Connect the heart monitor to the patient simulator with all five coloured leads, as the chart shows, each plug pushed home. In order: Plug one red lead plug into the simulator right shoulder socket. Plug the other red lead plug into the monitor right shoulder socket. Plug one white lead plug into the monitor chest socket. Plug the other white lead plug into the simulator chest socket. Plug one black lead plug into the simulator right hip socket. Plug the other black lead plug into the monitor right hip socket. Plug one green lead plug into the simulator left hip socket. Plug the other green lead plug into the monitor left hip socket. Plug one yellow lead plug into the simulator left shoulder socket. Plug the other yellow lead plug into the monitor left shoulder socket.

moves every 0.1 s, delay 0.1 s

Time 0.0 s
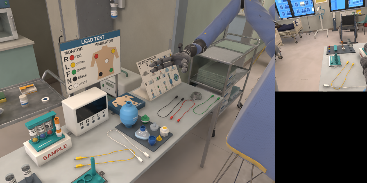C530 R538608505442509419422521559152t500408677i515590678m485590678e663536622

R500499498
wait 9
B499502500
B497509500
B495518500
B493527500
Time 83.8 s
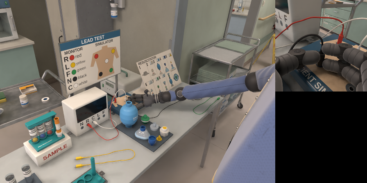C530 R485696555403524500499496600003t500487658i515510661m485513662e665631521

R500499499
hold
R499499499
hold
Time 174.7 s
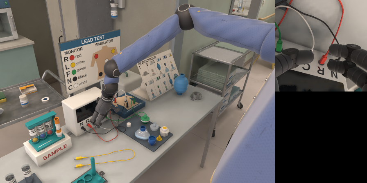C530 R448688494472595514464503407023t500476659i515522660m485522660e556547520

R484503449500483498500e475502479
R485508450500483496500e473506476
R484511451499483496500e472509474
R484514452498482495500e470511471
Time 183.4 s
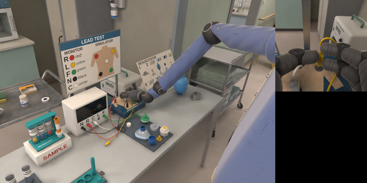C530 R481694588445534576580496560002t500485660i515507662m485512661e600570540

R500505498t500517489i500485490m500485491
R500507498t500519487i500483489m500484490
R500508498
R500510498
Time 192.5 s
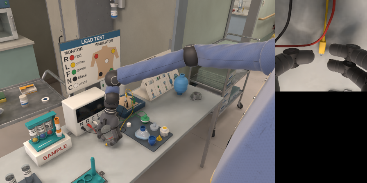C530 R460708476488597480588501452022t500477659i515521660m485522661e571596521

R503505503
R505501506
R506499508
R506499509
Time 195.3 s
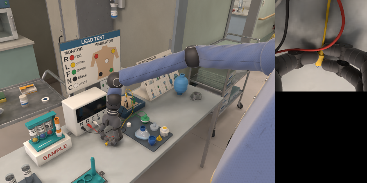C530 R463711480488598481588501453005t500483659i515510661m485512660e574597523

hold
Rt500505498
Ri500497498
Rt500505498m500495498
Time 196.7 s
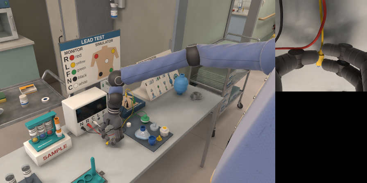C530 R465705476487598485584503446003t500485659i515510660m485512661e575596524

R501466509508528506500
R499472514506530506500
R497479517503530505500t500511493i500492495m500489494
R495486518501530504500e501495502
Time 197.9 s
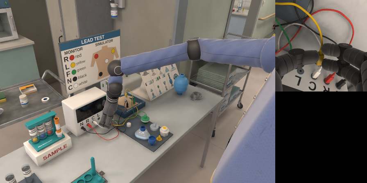C530 R458696504481597513461505408003t500485659i515509660m485512661e574589526

R485512517499524503500
R486509513500518503500t500516490i500488493m500485491
R492505506501510502500t500517489i500487492m500484491
hold
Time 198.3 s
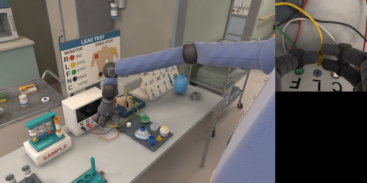C530 R453700510482597516437501422003t500485659i515509660m485512662e571592523

Rt500518488i500486491m500483490
R500498499
hold
R498498500
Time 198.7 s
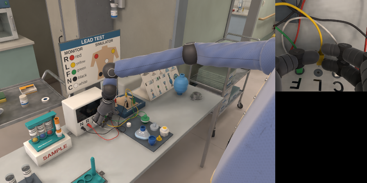C530 R453700510482597517437502423003t500485659i515509660m485512662e570593522

R497497502
R496497502
R497497502
R497498502
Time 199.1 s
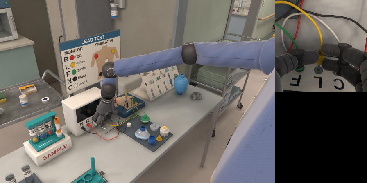C530 R451700511482597517437502423003t500485659i515509660m485512662e569592522

R496498502
R496498502
R496498502
R496499502500500500500
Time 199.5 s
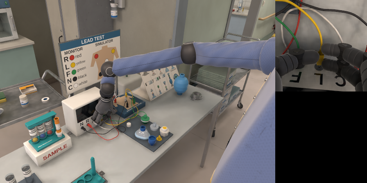C530 R450700513482597517437502423003t500485659i515509660m485512662e568592521

R496499502
R496499503
R495499504
R494499504
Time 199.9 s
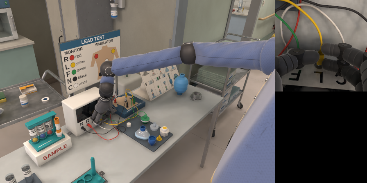C530 R449700514482597517437502423003t500485659i515509660m485512662e567592521

R493499505
R494499505
R494498505
R494498505
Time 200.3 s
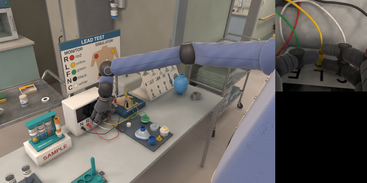C530 R448700515482597517437502423003t500485659i515509661m485512662e566592520

R500499499
hold
hold
R500498499
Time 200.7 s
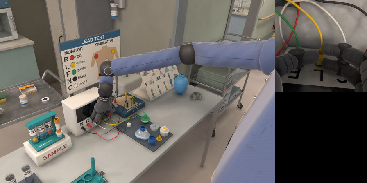C530 R448700515482597517437502423003t500485659i515509661m485512662e567592520

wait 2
Rt500516490i500488492m500485491
Rt500507494i500497495m500494494
Rt500497498i500507498m500504497
Rt500493500i500510500m500508499
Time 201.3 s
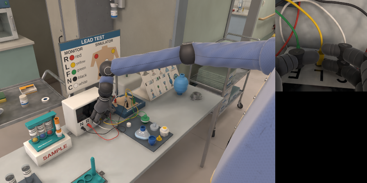C530 R448700515482597517437502423003t500485659i515510660m485512661e567592520

Rt500492502i500511501m500509500
Rt500495501i500506501m500506501
Rm500502500
hold
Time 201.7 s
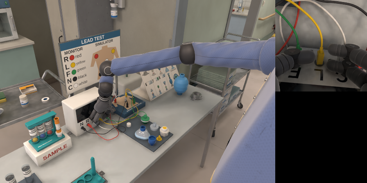C530 R448700515482597517437502423020t500478658i515520660m485521660e567592520

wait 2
R507486498
R515472498t500496500i500504500m500504500
R526464509501499500500t500488501i500512500m500512500e522477520
R536464521502499500500t500484504i500516504m500516504e530466526
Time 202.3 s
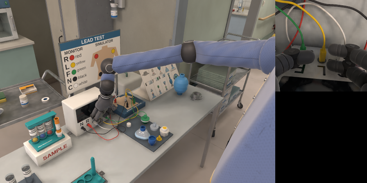C530 R451694514482597517437502423021t500477658i515521660m485521660e570590523

R541465530502499500500e539467528
R543467533501499500500e542475525
R543468534502499500500
R543468534502499500500i500501501m500501501
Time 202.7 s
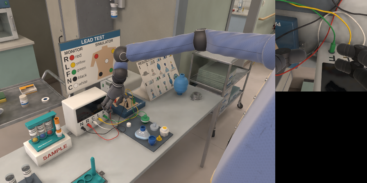C530 R468680526481596520438504422052t500462662i515536664m485536664e587577534

R543467534502499500500
R543468534502499499500
R544470534502499499500t500500501
R544471535502499500500e548483511
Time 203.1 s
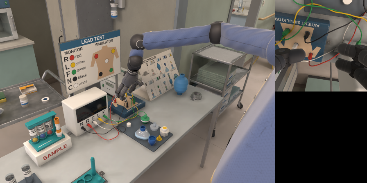C530 R486667541480595523439506421053t500461662i515537665m485537665e608569542

R545474536501499500500e549483509
R545476536501499500500
R546480536501499499500
R547483537501499499500
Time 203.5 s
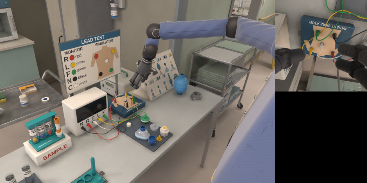C530 R506656556479595524441508420053t500462664i515537665m485537665e630562546

R547486538500498499500
R548489538e547495498
R548492538499499500500e545494497
R548496539498499499500e543497495
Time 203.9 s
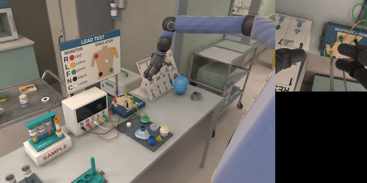C530 R530650575479595524443508418053t500462664i515537665m485537665e657558545

R549500539498498499500e540503494
R548501539498498499500e535499494
R549508537498498499500e530504494
R548506538498499499500e529502493
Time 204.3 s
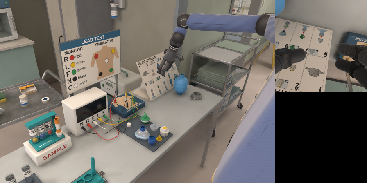C530 R551651592480596520445505416053t500462664i515537665m485537665e673558542

R548508538497499499500e523501494
R547508538497498499500
R547508538498498499500
R545510536498499499500
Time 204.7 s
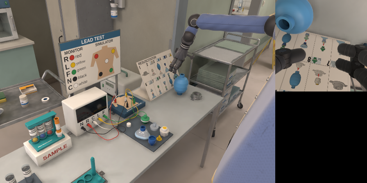C530 R572656609480597514448502415053t500462664i515537665m485537665e682559540

R536516528498498499500
R524521517499497499500
R511515507
hold
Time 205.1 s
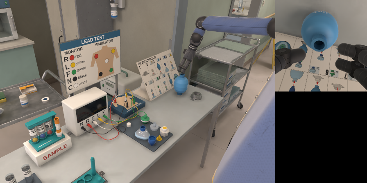C530 R586663619481598510451499413053t500462664i515537665m485537665e683561539

hold
R500497498
hold
hold
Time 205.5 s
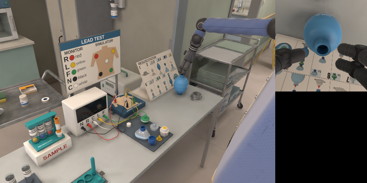C530 R587664620481598511451500413053t500462664i515537665m485537665e684561539

R498507499t500503496i500498498m500498498
R496515499500500501500t500505498i500496499m500496499
R496518500t500500498i500497496m500497496e489506504
R497516500t500502500i500498500m500498500
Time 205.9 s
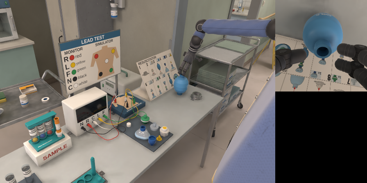C530 R586667620480597511451500413049t500464661i515536664m485536664e682563539

R497511500t500508498i500494498m500494498
R499509499500500500500t500501498i500502500m500502500
R499503499t500503500i500497498m500497498
Rt500498499i500500498m500500498
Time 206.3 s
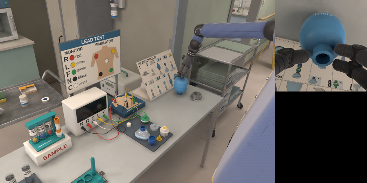C530 R585674621480597510451499413040t500469659i515531662m485531662e680564540

Rt500497499i500501498m500501498
Rt500509499i500496499m500496499
Rt500513500i500488500m500488500
hold
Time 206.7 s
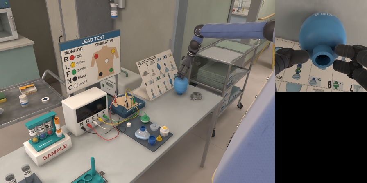C530 R584674621480597510451499413036t500472659i515530660m485530660e680564540

Rt500504500i500488500m500492500
Rt500499497i500499498m500499498
Rt500507494i500494496m500494496
Rt500514491i500490494m500490494
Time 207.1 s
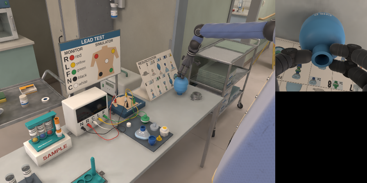C530 R584674621480597510451499413027t500475658i515524660m485524660e680564540

Rt500515492i500489494m500489494
Rt500516492i500486494m500487495
Rt500515493
hold
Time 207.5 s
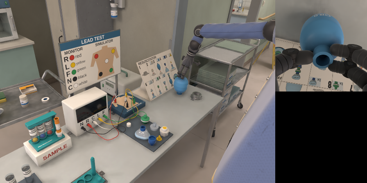C530 R584674621480597510451499413023t500477657i515523660m485522659e680564540

Rt500515492i500485493m500487495
hold
hold
hold
Rt500515493i500485494
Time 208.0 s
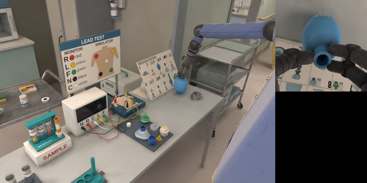C530 R584674621480597510451499413020t500478657i515522659m485520659e680564540

hold
R500497498
R500497498t500515492i500484492m500488495
R500497498
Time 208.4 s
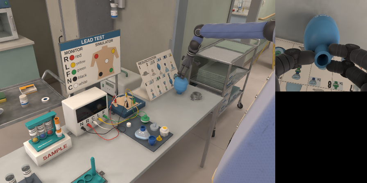C530 R584674620480597510451499413017t500480657i515521660m485519659e680564540

hold
hold
R500494498
R500491498
R500488499
